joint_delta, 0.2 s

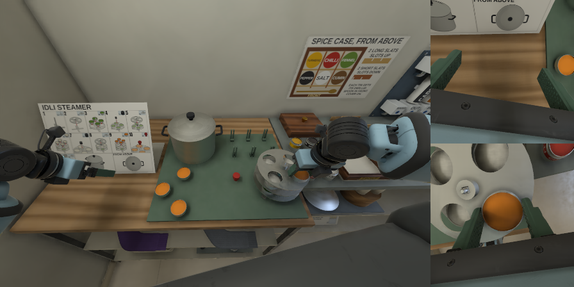R joints 110 79 -99 133 71 -77 67, 391 -356 146, 23 -5 -97, -20 -98 0, 55. L joints 52 47 -20 113 56 -89 9, 530 304 163, 46 -22 -86, -43 -90 0, 110. Torso joints 456. Base. Head -12 45. Camera 163 -17 574, 69 -15 -71, -21 -98 0

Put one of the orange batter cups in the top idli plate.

R491499497498490508502490 B500500500
